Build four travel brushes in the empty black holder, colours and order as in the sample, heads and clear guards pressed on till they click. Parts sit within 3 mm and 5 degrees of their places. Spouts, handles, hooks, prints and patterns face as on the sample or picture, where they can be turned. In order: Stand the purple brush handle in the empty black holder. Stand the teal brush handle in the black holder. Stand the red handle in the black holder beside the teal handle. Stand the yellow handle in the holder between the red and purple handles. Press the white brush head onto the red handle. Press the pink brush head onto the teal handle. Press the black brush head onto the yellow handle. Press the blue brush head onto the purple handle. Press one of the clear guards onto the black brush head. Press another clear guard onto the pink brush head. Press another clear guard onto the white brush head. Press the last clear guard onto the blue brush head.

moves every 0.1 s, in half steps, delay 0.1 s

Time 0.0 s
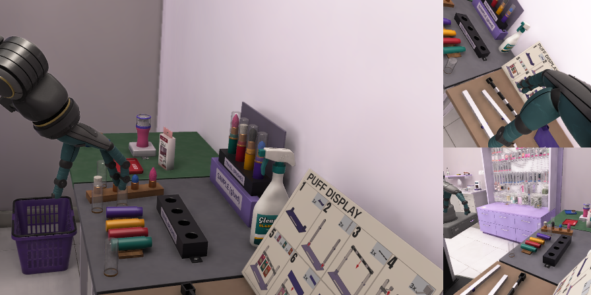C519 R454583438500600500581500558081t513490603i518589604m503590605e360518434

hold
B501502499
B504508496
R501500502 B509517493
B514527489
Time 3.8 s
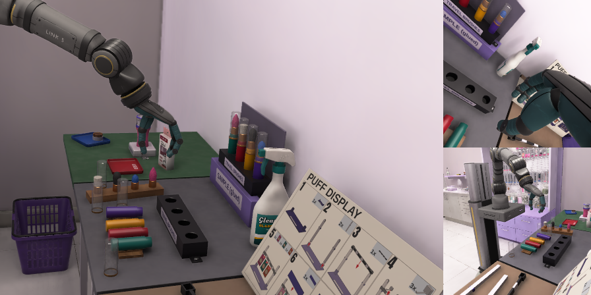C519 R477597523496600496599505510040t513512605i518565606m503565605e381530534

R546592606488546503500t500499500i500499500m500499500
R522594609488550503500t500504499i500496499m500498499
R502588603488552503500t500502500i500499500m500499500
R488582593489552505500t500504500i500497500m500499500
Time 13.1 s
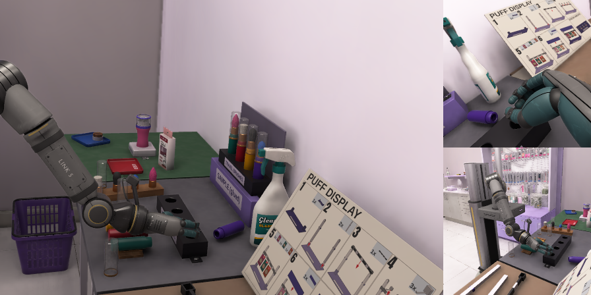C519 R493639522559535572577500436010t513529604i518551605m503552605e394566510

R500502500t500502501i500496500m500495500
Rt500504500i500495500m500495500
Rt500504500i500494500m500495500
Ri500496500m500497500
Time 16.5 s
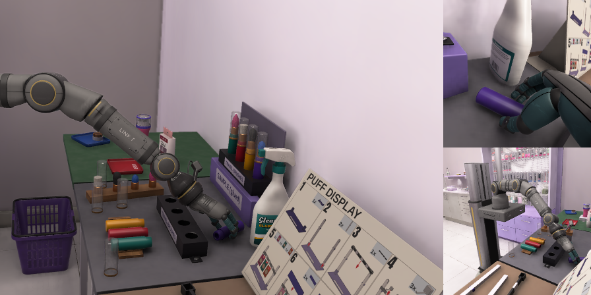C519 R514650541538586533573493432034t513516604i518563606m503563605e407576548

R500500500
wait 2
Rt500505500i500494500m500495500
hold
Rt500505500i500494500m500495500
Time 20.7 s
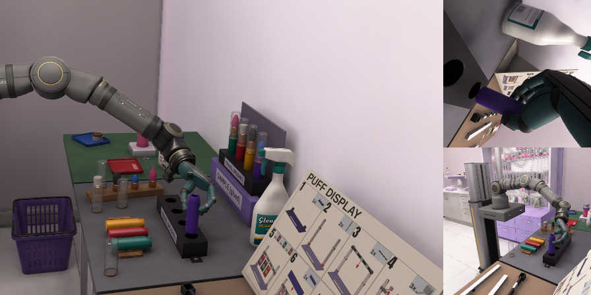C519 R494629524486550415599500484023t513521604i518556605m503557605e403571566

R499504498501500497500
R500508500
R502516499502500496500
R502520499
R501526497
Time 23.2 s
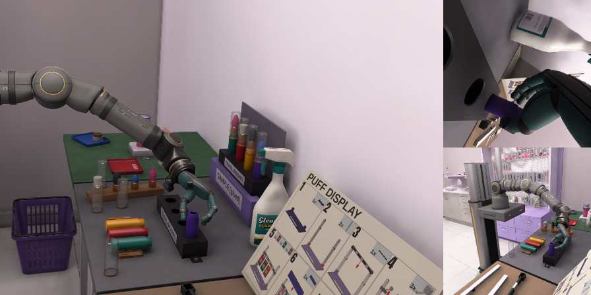C519 R495633528486552416598498482034t512516604i518563606m503563606e403576566

R490396551515528486500
R478408540521534484500
R468430525523538483500
R461456506523542483500
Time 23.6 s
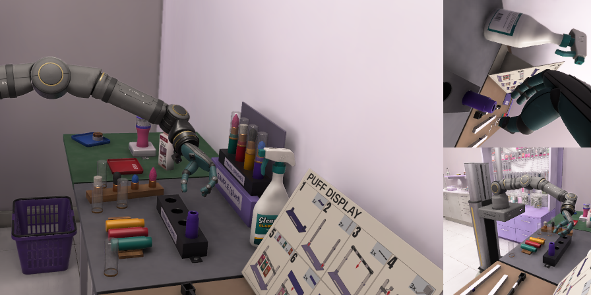C519 R492619535477561424594493466034t513516604i518563606m503563606e402570567

R457476492521544484500
R454494480521544484500
R449506473521544482500
R447518465521542482500
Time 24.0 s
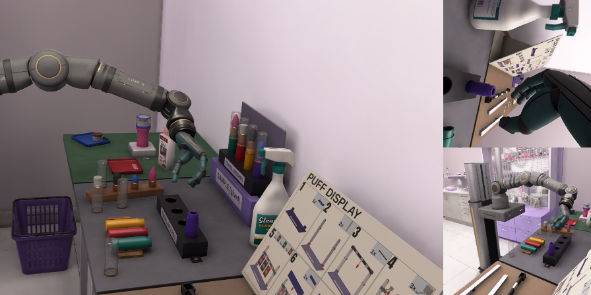C519 R485617534467571438583490445034t513516604i518563606m503563606e402565566

R444524460521542482500
R443534456523542483500
R444540453523542483500
R444546450523542480500
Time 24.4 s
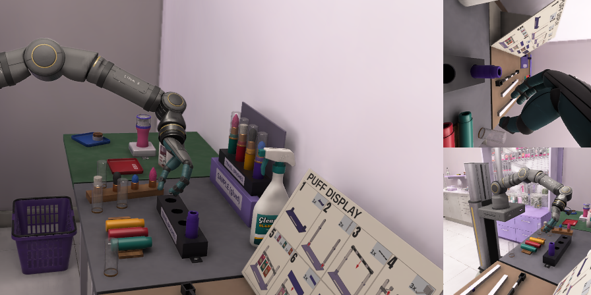C519 R476622528463581455567490427034t513516604i518563606m503563606e400559565

R444550450523542480500
R446552449523542480500
R448556452523542483500
R457554459521540484500
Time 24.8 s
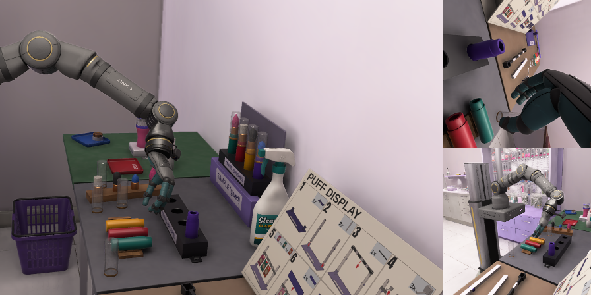C519 R468631521464589473549494413034t513516604i518563606m503563606e399555562

R466550465519536485500
R478538476516528488500
R486526485511520491500
R493514493
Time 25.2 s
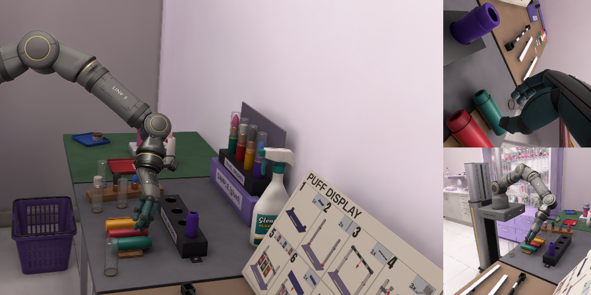C519 R464637517467594487533499406034t513516604i518563606m503563606e400555559

R495506496503506498500
R499502498
hold
hold
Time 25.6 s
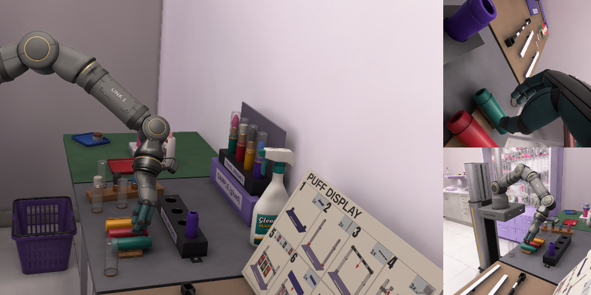C519 R463638517468594490530500405034t513516604i518563606m503563606e400555558

hold
R500516500
R501532502
R501550502
R501554502
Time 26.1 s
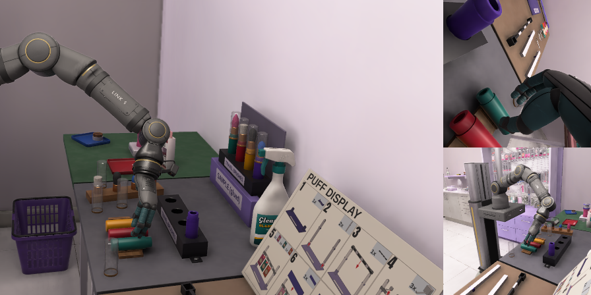C519 R463642517467594490530500405034t513516604i518563606m503563606e401557558

R500548500
R500534500
R500520500
hold
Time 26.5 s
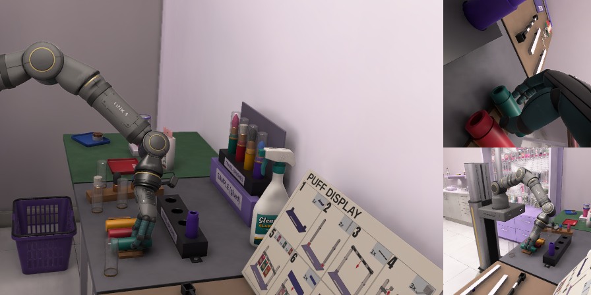C519 R463648517467594490530500405034t513516604i518563606m503563606e403561558

hold
hold
hold
Rt500499500
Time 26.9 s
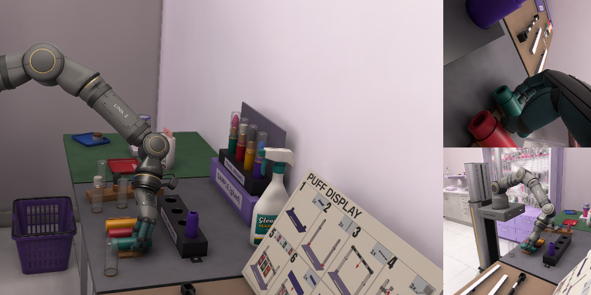C519 R463649517467594490530500405033t513517604i518563606m503563606e403562558

Rt500502500i500496500m500497500
Rt500505500i500493500m500494500
hold
Rt500504500i500493500m500494500
Rt500501500i500497499m500499499
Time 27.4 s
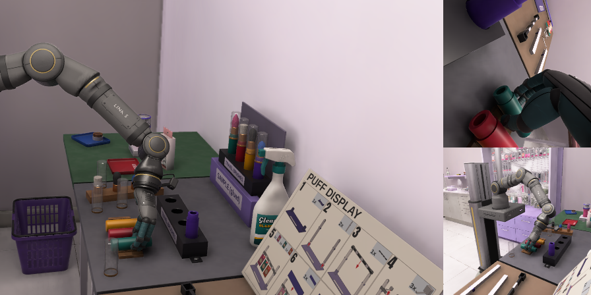C519 R463649517467594490530500405025t513520605i518557606m503558606e403562558

Rt500506499i500495499m500498499
Rt501511498i499494498m500497499
Rt501512497i499493498
R499498498t501512497i499491498m501495499
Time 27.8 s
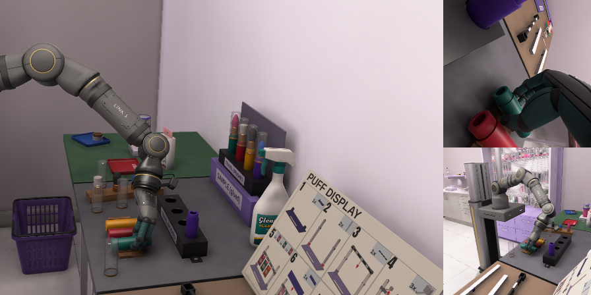C519 R463649517468594490530500405024t513520605i518556606m503557606e403562558

R499486498501498497500t501512497
R500468500505498492500
R501452509511494484500
R502440518519492474500
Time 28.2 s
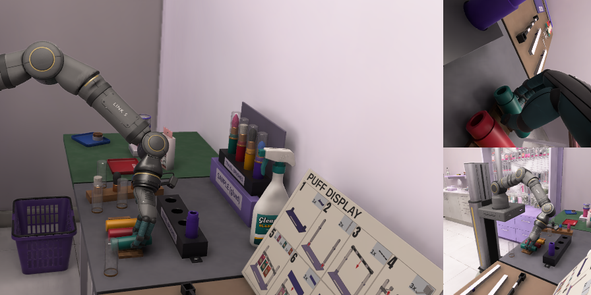C519 R463647517469595490531500405023t513521604i517556606m504557606e401558559

R505440530523488466500
R507444541527486461500
R508452550528486458500
R509458556530486457500
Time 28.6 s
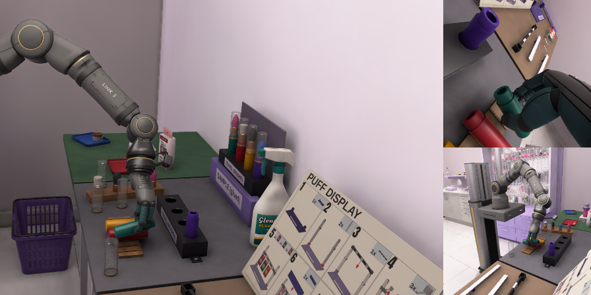C519 R465638522487599500538505407023t513521604i517556606m504557606e394544559

R512462559530486457500
R514468562531486456500
R515472564531486456500
R514476567531484456500
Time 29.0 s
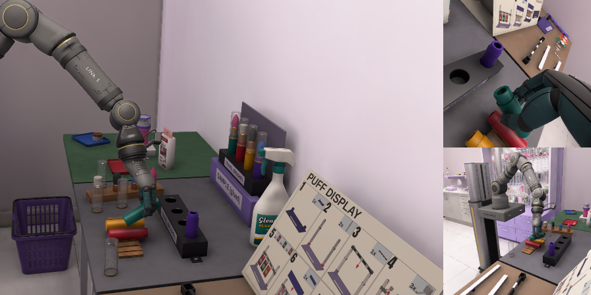C519 R467632532509598516546510412023t513521604i517556606m504557606e387536559

R514480567530484457500
R514484567530484457500
R517488567530486457500
R517490567531486456500
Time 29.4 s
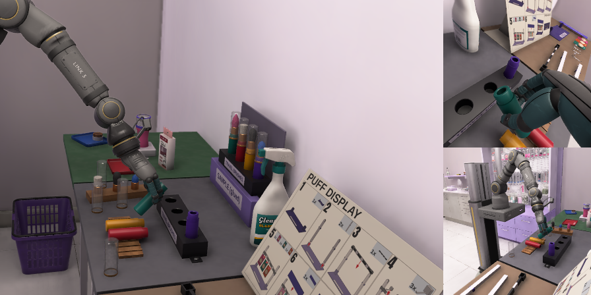C519 R470629542529590532556511418023t513521604i517556606m504557606e383532561

R517492567531486456500e500510526
R516494566531486456500
R515498564531484456500
R515500561530484457500
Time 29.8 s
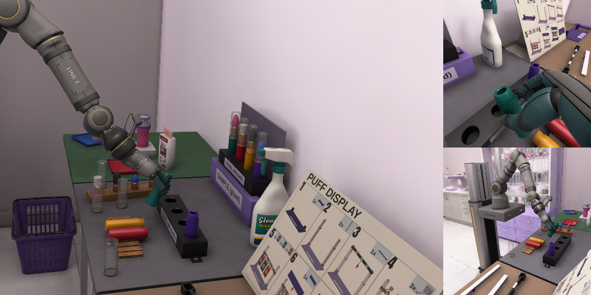C519 R474628553545575549564510424023t513521604i517556606m504557606e383534564

R516504559529484456500
R514508555529486456500
R513514546530486457500
R510516538527488461500
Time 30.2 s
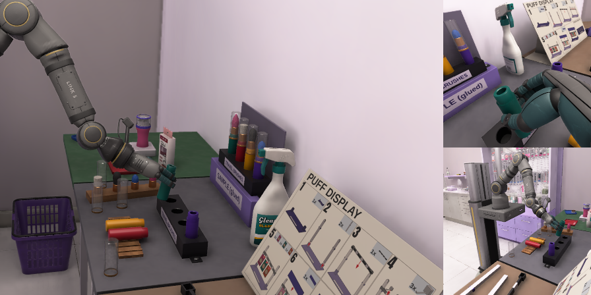C519 R476628563556554563572505431023t513521604i517556606m504557606e388541567

R506516525523490469500
R504514514518492476500
hold
R501506502
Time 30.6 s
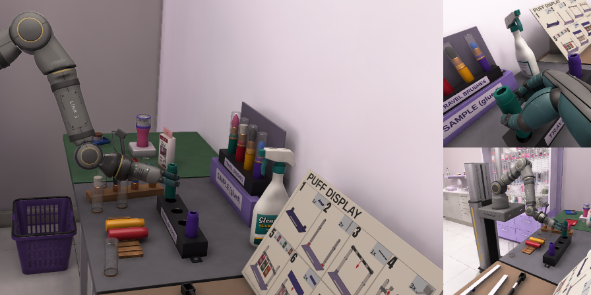C519 R478630567560537571576501435023t513521604i517556606m504557606e394548567

R501500502502498496500
R500500500
hold
hold
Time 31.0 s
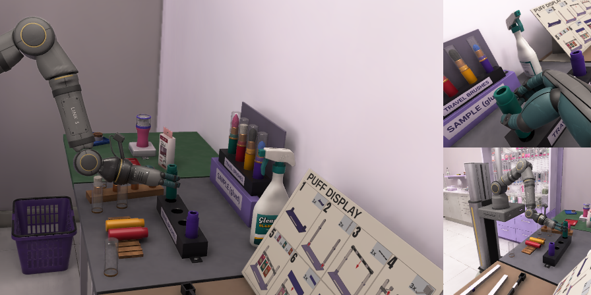C519 R478630568560534573577500436023t513521604i517556606m504557606e394549567

R502500499498500501500
R502502499497500502500
R503506501496500505500e496502509
R503510501496500505500
R501516502
